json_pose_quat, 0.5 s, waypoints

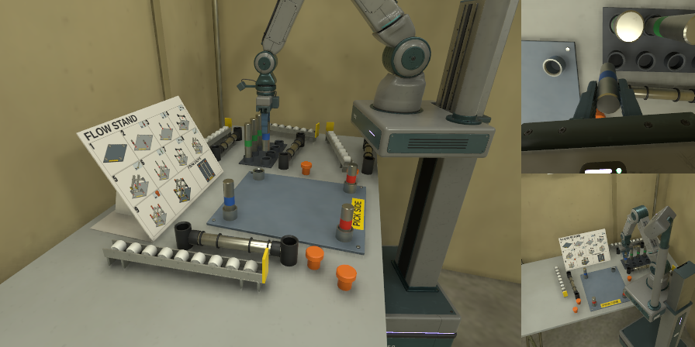R 491 -33 897, 0 0 -100, -17 -99 0, 27. Base. Camera 487 1030 1227, 2 -90 -43, -100 -2 0
{"arm": {"position": [0.491, -0.033, 0.897], "rotation": [0.002, 0.996, -0.086, 0.001], "gripper": 0.027}, "base": [0.000, 0.000, 0.000]}

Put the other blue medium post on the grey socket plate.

{"arm": {"position": [0.519, 0.082, 0.892], "rotation": [-0.001, 1.000, -0.014, 0.004], "gripper": 0.000}}
